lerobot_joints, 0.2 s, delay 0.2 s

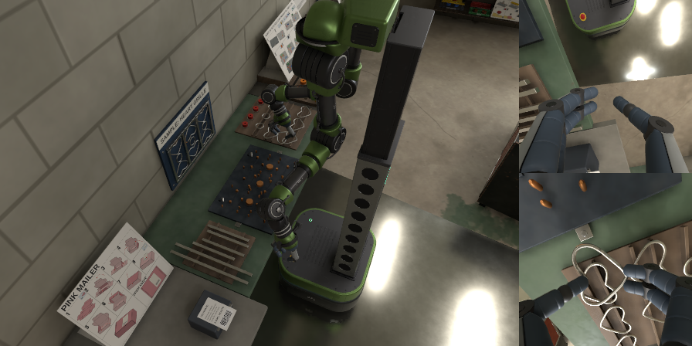R joints -8 -4 79 16 -111 25, 346 -156 854, 2 -1 -100, 96 -27 2, 43, tips 0 -30 129, 12 30 130, -12 30 130. L joints 76 -22 106 -40 -82 -91, 71 471 919, 0 0 -100, -94 34 0, 22, tips 0 20 146, 12 -19 147, -12 -19 147. Torso joints 833. Base. Camera -177 1124 2211, 30 -57 -76, -91 -42 -4
{"right_j1.pos": -8.1, "right_j2.pos": -4.0, "right_j3.pos": 79.5, "right_j4.pos": 15.9, "right_j5.pos": -111.2, "right_j6.pos": 25.0, "right_grip.pos": 34, "right_thumb_x.pos": 0.0, "right_thumb_y.pos": -30.1, "right_thumb_z.pos": 128.7, "right_index_x.pos": 11.5, "right_index_y.pos": 30.2, "right_index_z.pos": 130.3, "right_middle_x.pos": -11.5, "right_middle_y.pos": 29.9, "right_middle_z.pos": 130.4, "left_j1.pos": 75.9, "left_j2.pos": -21.8, "left_j3.pos": 106.0, "left_j4.pos": -40.1, "left_j5.pos": -81.6, "left_j6.pos": -90.7, "left_grip.pos": 17, "left_thumb_x.pos": 0.0, "left_thumb_y.pos": 19.6, "left_thumb_z.pos": 145.5, "left_index_x.pos": 11.5, "left_index_y.pos": -19.0, "left_index_z.pos": 146.8, "left_middle_x.pos": -11.5, "left_middle_y.pos": -19.0, "left_middle_z.pos": 146.8, "t1.pos": 833.4, "forward.pos": 0.0, "left.pos": 0.0, "turn_left.pos": 0.0}

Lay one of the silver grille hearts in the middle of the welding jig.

{"right_j1.pos": -29.3, "right_j2.pos": -3.5, "right_j3.pos": 79.5, "right_j4.pos": -1.7, "right_j5.pos": -112.4, "right_j6.pos": -2.0, "right_grip.pos": 22, "right_thumb_x.pos": 0.0, "right_thumb_y.pos": -20.2, "right_thumb_z.pos": 124.7, "right_index_x.pos": 11.5, "right_index_y.pos": 22.3, "right_index_z.pos": 127.6, "right_middle_x.pos": -11.5, "right_middle_y.pos": 22.1, "right_middle_z.pos": 127.6, "left_j1.pos": 75.9, "left_j2.pos": -21.7, "left_j3.pos": 106.0, "left_j4.pos": -40.1, "left_j5.pos": -81.6, "left_j6.pos": -90.7, "left_grip.pos": 17, "left_thumb_x.pos": 0.0, "left_thumb_y.pos": 19.6, "left_thumb_z.pos": 145.7, "left_index_x.pos": 11.5, "left_index_y.pos": -19.2, "left_index_z.pos": 147.1, "left_middle_x.pos": -11.5, "left_middle_y.pos": -19.2, "left_middle_z.pos": 147.1, "t1.pos": 833.5, "forward.pos": 0.0, "left.pos": 0.0, "turn_left.pos": 0.0}
